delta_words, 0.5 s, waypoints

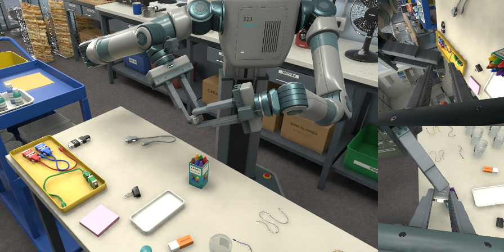R 10 463 780, 47 75 -47, -82 17 -55, 30. L 29 463 760, -92 35 20, 31 93 -18, 32. Camera 680, 0 54 84, 100 0 0

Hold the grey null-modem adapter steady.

R right 0 close 29 L left 5 down 2 away 1 tipaway 0 close 32
